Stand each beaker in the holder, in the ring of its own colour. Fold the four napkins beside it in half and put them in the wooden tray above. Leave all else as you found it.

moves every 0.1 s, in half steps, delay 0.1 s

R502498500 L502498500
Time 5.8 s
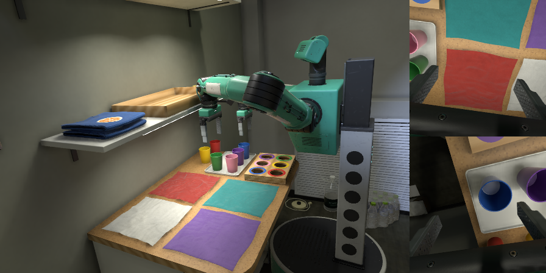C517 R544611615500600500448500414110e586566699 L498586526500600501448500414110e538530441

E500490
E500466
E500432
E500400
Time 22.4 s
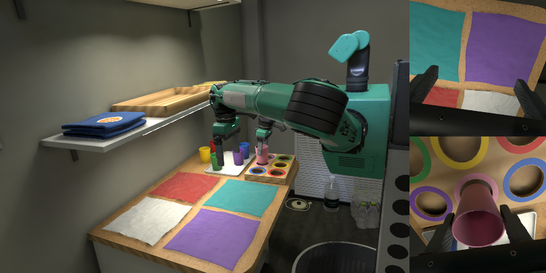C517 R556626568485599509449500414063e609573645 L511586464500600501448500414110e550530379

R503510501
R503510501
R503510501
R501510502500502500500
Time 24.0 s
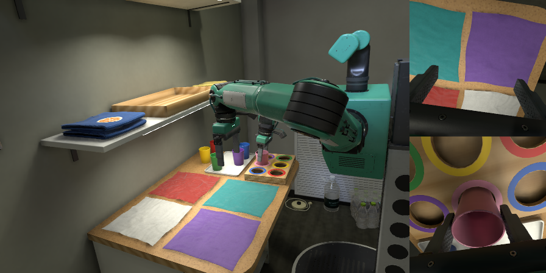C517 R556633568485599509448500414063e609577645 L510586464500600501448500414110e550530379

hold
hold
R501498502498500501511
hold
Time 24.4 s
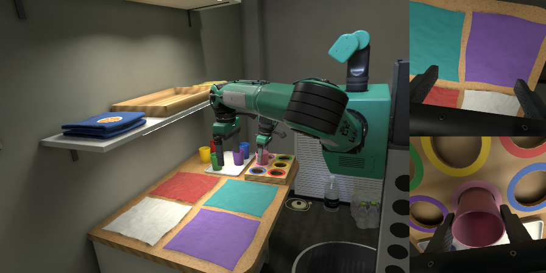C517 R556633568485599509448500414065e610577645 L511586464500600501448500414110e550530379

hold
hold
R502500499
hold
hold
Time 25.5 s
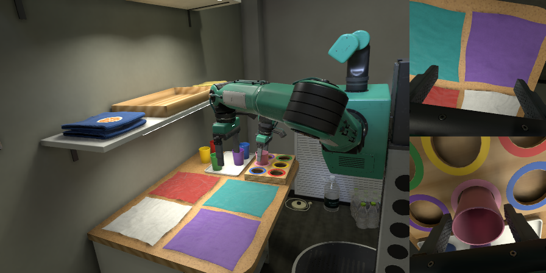C517 R556631568485599508448499414074e610577645 L511586464500600501448500414110e550530379

R503458501
R499452503
R492452507
R480460517
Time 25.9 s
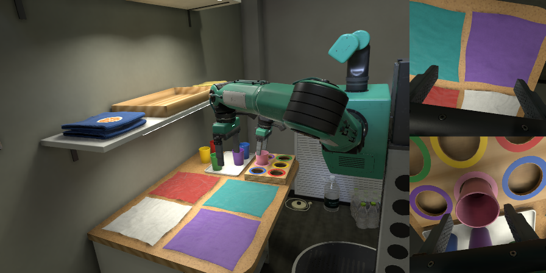C517 R555622568485599508448499414074e610571645 L511586464500600501448500414110e550530379

R466472529
R452486540
R440494548503500501500
R433498552
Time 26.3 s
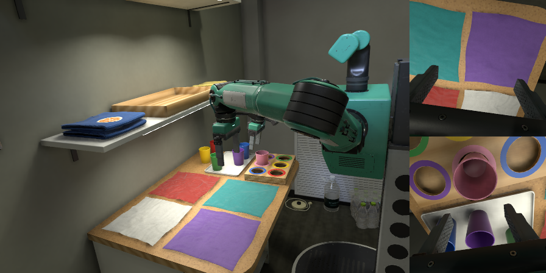C517 R545618576485599509448500414074e610570645 L511586464500600501448500414110e550530379

R434500553
R441506549
R450510541
R465514528
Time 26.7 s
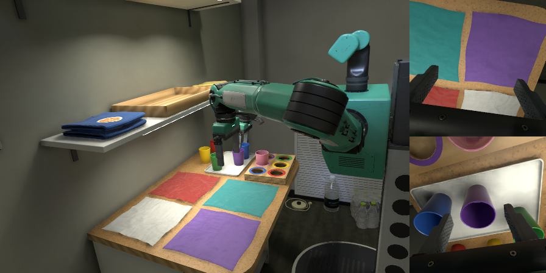C517 R532619586486599509448501414074e609571645 L511586464500600501448500414110e550530379

R480516517
R493514509
R499510503
hold
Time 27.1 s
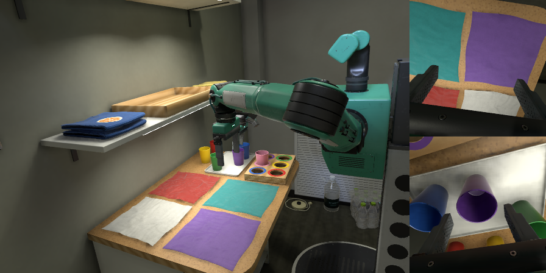C517 R529623589485598510448501414074e608572644 L511586464500600501448500414110e550530379

hold
hold
R503502501
R503506501
R503516501498498501500
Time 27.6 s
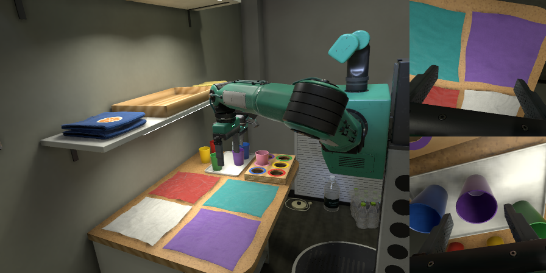C517 R529623589485598510448501414074e608573644 L511586464500600501448500414110e550530379

R503522501
R503528501
R503532501
R503532501
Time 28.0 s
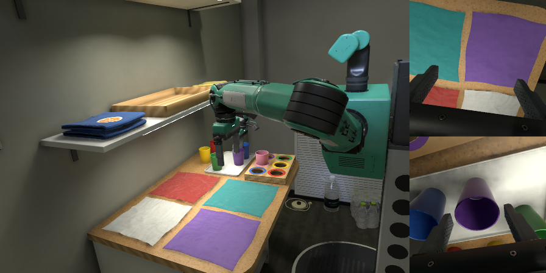C517 R529629589485598509449500414074e609576644 L511586464500600501448500414110e550530379

R503526501
R503518501
R503510501
hold
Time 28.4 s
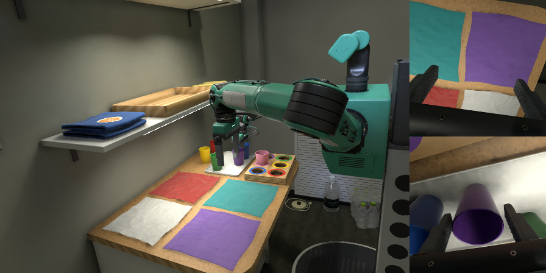C517 R529634589485598509449500414074e609578644 L511586464500600501448500414110e550530379

hold
hold
R503498501500500500497
hold
R501498502500500500497
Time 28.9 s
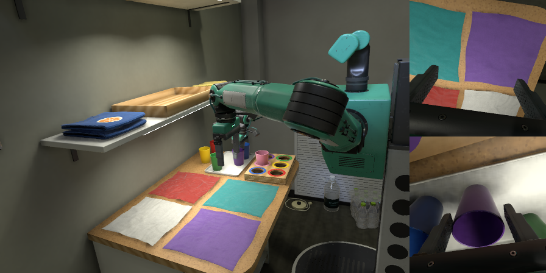C517 R529634589485598509449500414071e609579644 L511586464500600501448500414110e550530379

hold
R502498499498500501497
hold
R503498501500500500497
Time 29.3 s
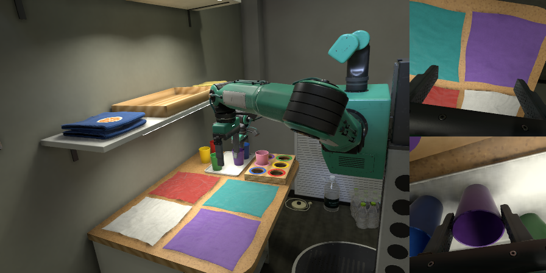C517 R529634589485598508449499414065e609579644 L511586464500600501448500414110e550530379

hold
R503498501500500500497
hold
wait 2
R503492501
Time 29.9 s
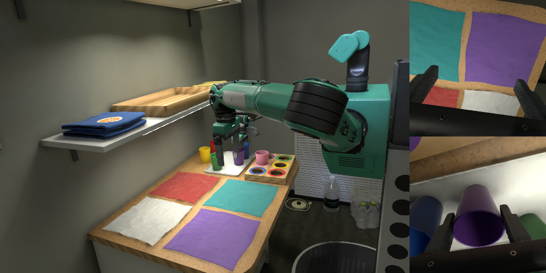C517 R529634589485598508449499414063e609579644 L511586464500600501448500414110e550530379

R503484501
R503470501
R504460500
R511452498
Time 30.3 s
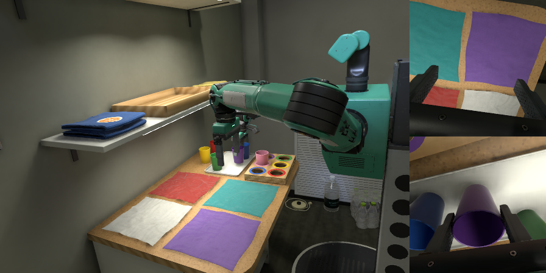C517 R529629589485598508449499414063e609576645 L511586464500600501448500414110e550530379

R520450498502500499500
R537456499
R556466499
R573478498
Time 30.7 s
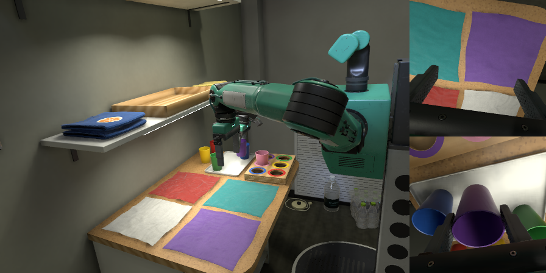C517 R536620588485598509449500414063e613571647 L511586464500600501448500414110e550530379

R587488497e549488527
R592494498
R592496498
R584502501
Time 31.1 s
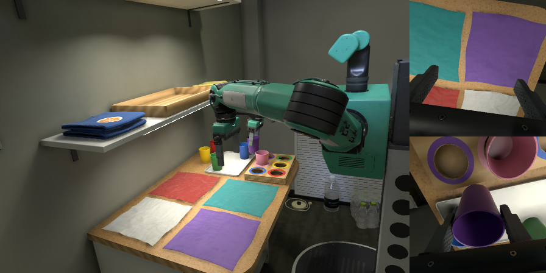C517 R556618588485598509449500414063e624570653 L511586464500600501448500414110e550530379

R573510501
R551516500
R532518499
R516518500
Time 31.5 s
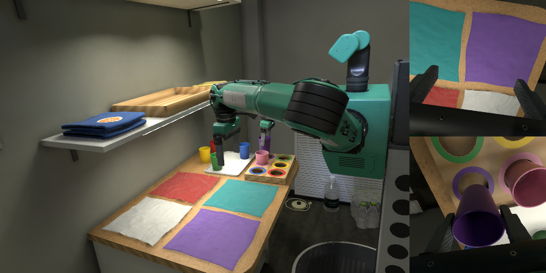C517 R565621588485598509449500414063e632572656 L511586464500600501448500414110e550530379

R507514500
hold
hold
hold
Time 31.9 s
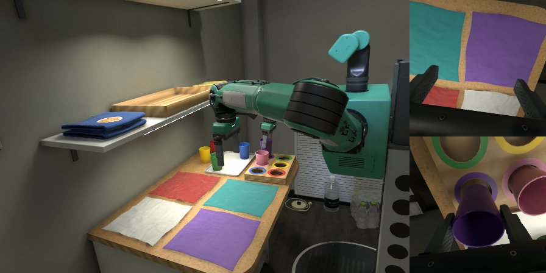C517 R566623588485599509449500414063e632573656 L511586464500600501448500414110e550530379

R500500500
R500504500
R503508501
R503510501
R503510501
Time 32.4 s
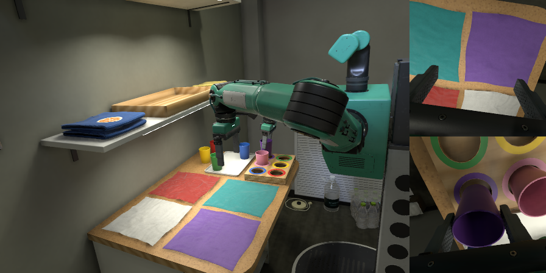C517 R566625588485599509449500414063e632574656 L511586464500600501448500414110e550530379

R502510499
R503510501
R503510501
R503510501
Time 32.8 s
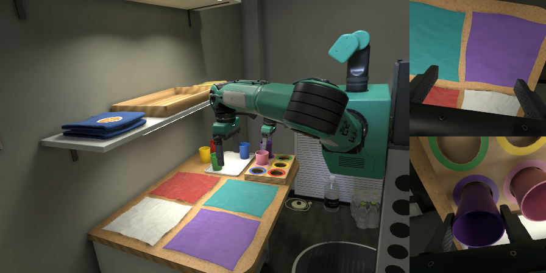C517 R566628588485599509449500414063e632575656 L511586464500600501448500414110e550530379

R500510500
R500510500
R503510501
R503510501
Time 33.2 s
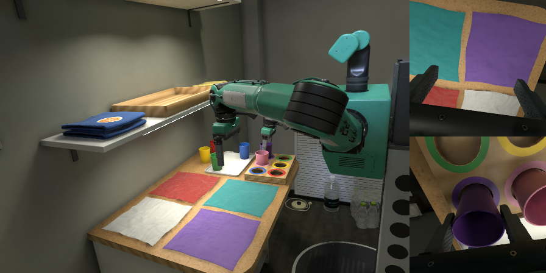C517 R566630588485599509449500414063e632576656 L511586464500600501448500414110e550530379

R503510501
R502510499500502500500
R503510501
R501508502
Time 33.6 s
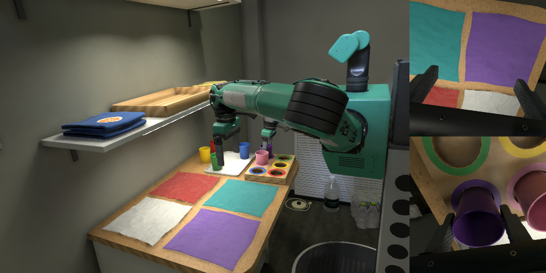C517 R566633588486599509448500414063e632578656 L511586464500600501448500414110e550530379

R501508502499500503500
R503498501500500500500
hold
R500498500500500500500
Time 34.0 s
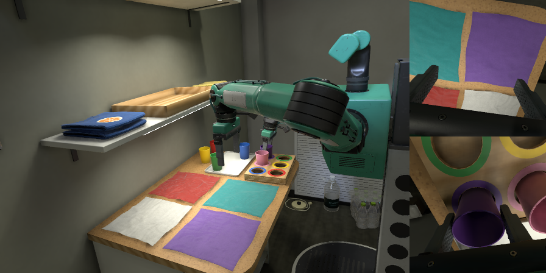C517 R566633588486599509448500414063e633578656 L511586464500600501448500414110e550530379

R502498499
hold
hold
R502498499500500500511
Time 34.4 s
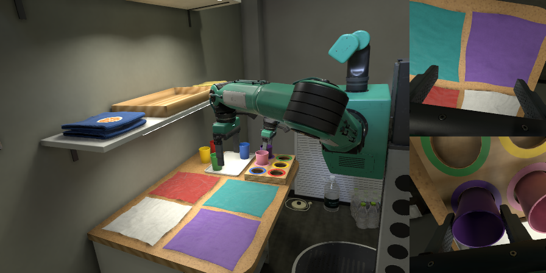C517 R566633588485598509448500415063e633578656 L511586464500600501448500414110e550530379

hold
hold
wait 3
R501492502
R503484501
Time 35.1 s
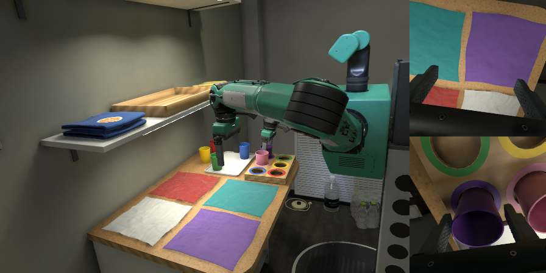C517 R566633588485599509448500414074e632578656 L511586464500600501448500414110e550530379

R503472501
R503460501
R499452503
R492450507
